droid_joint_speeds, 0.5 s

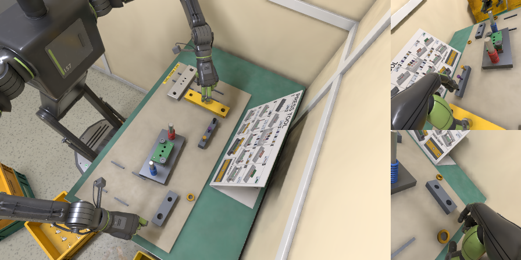R joints 93 67 -118 92 86 -29 8, 526 -362 66, -1 0 -100, 94 34 -1, 27, tips 16 18 107, 16 76 107, 6 44 74, -10 40 66, -21 39 60. L joints 101 57 -112 103 94 -40 -1, 511 204 155, 0 0 -100, -71 71 0, 70, tips 15 -4 124, 24 -89 126, 7 -89 125, -10 -40 66, -21 -40 59. Torso joints 478. Base. Camera 719 -380 972, -16 44 -88, 89 46 7

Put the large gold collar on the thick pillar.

[-0.11, -0.05, -0.03, -0.08, 0.00, 0.13, -0.02, 0.72, 0.000, 0.000, 0.000, 0.000, 0.000, 0.000, 0.000, 0.000, 0.000, 0.000, 0.000, 0.000, 0.000, 0.000, 0.000, 0.00, 0.00, 0.00, 0.00, -0.01, 0.01, 0.00, 0.27, 0.000, 0.000, 0.000, 0.000, 0.000, 0.000, 0.000, 0.000, 0.000, 0.000, 0.000, 0.000, 0.000, 0.000, 0.000, 0.003, 0.000, 0.000, 0.000]
